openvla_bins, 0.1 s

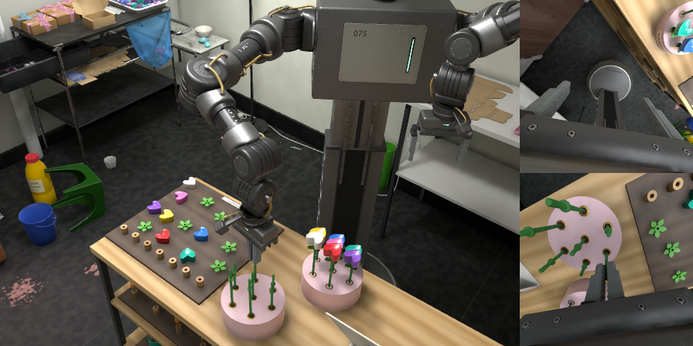R -12 202 1213, -1 80 60, -65 -46 60, 6. L 439 -42 1263, -1 80 60, -100 -5 6, 110. Camera 1043, 0 -80 -60

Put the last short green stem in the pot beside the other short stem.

128 132 131 128 128 128 15 128 128 128 128 128 128 255
